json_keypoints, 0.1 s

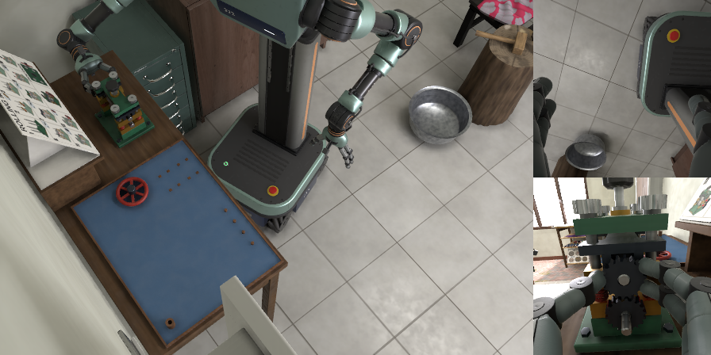R 405 -376 904, 35 94 3, 94 -35 0, 30, tips 0 -24 145, 12 23 146, -12 24 146. L 91 309 675, 0 0 -100, 0 -100 0, 126, tips 0 75 145, 12 -74 147, -12 -74 147. Base. Camera 1093 633 2446, -40 -23 -89, -54 84 2
{"right": {"points": [362.6, -488.3, 900.7, 381.5, -367.2, 904.0, 428.5, -385.0, 903.8], "thumb": [0.0, -23.8, 144.7], "index": [11.5, 23.1, 145.9], "middle": [-11.5, 24.2, 145.6]}, "left": {"points": [91.6, 309.0, 795.3, 91.5, 236.2, 675.1, 91.5, 382.3, 675.4], "thumb": [0.0, 75.1, 145.4], "index": [11.5, -74.1, 146.5], "middle": [-11.5, -74.1, 146.5]}, "base": [0.0, 0.0, 0.000]}

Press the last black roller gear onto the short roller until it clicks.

{"right": {"points": [361.8, -490.2, 901.7, 387.5, -371.7, 905.1, 420.6, -384.2, 904.9], "thumb": [0.0, -0.8, 135.7], "index": [11.5, 5.4, 140.4], "middle": [-11.5, 3.5, 138.7]}, "left": {"points": [91.9, 309.6, 795.0, 91.6, 236.6, 675.0, 91.6, 382.7, 675.0]}, "base": [0.1, 0.2, 0.000]}
